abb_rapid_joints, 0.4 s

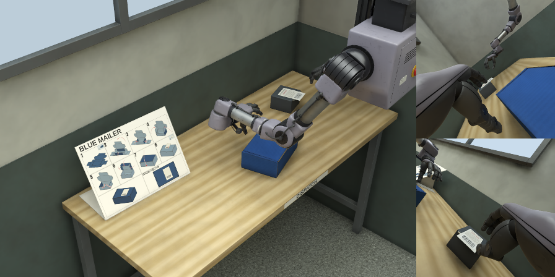R joints -15 47 99 120 -26 -80, 466 -359 146, 52 33 -79, 67 42 62, 30, tips 15 25 124, 22 69 125, 5 70 125, -13 69 122, -33 70 109. L joints 24 5 70 77 -95 -87, 501 85 133, -2 -58 -81, 3 81 -58, 90, tips 15 6 124, 25 -99 125, 5 -99 125, -15 -99 121, -38 -94 107. Torso joints 595. Base. Camera -689 1680 1451, 55 -60 -58, -74 -67 -1
T_ROB_R: MoveAbsJ [-15.2,47.2,98.9,120.4,-25.8,-79.6], vmax, fine, tool0;
T_ROB_R: g_MoveTo 29.9;
T_ROB_R: Set_thumb [14.9,24.5,124.0];
T_ROB_R: Set_index [22.5,69.2,125.5];
T_ROB_R: Set_middle [5.0,69.7,125.0];
T_ROB_R: Set_ring [-12.8,69.5,122.0];
T_ROB_R: Set_little [-32.9,70.0,109.4];
T_ROB_L: MoveAbsJ [24.3,4.9,70.0,77.2,-94.8,-87.4], vmax, fine, tool0;
T_ROB_L: g_MoveTo 89.9;
T_ROB_L: Set_thumb [14.8,5.8,124.4];
T_ROB_L: Set_index [25.3,-99.2,125.4];
T_ROB_L: Set_middle [5.0,-99.2,125.3];
T_ROB_L: Set_ring [-15.4,-98.9,121.4];
T_ROB_L: Set_little [-38.1,-94.4,107.0];
Set_torso [594.9];
Set_base [0.0,0.0,0.0];

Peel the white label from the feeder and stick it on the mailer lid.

T_ROB_R: MoveAbsJ [-10.6,41.8,85.9,137.5,-34.9,-101.5], vmax, fine, tool0;
T_ROB_R: g_MoveTo 30.4;
T_ROB_R: Set_thumb [15.0,24.3,124.0];
T_ROB_R: Set_index [22.4,69.9,125.1];
T_ROB_R: Set_middle [5.0,69.6,125.5];
T_ROB_R: Set_ring [-13.3,69.4,122.0];
T_ROB_R: Set_little [-32.9,70.5,109.4];
T_ROB_L: g_MoveTo 90.4;
T_ROB_L: Set_thumb [14.9,6.5,124.4];
T_ROB_L: Set_index [25.3,-99.1,125.5];
T_ROB_L: Set_middle [5.0,-99.3,125.3];
T_ROB_L: Set_ring [-15.6,-98.4,121.4];
T_ROB_L: Set_little [-38.1,-97.0,105.7];
